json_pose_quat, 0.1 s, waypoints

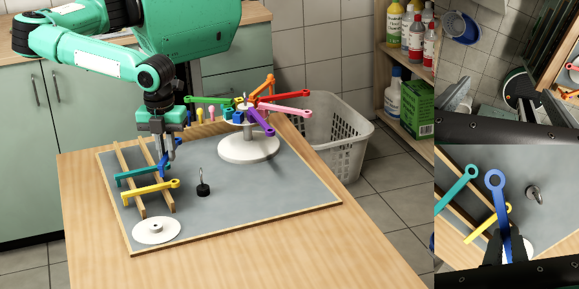R 675 -331 995, 1 0 -100, 65 76 1, 13. L 569 347 1238, 0 0 -100, 0 -100 0, 110. Base. Camera 2109 -820 1794, -81 35 -46, 44 89 -9
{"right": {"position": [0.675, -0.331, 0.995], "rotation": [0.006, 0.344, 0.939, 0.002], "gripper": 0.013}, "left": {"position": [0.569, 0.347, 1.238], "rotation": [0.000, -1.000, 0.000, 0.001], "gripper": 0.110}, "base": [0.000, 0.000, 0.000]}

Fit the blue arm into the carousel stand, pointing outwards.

{"right": {"position": [0.659, -0.284, 1.009], "rotation": [0.004, 0.013, 1.000, 0.001], "gripper": 0.000}, "left": {"rotation": [0.000, -1.000, 0.000, 0.000]}, "base": [0.000, 0.000, 0.001]}
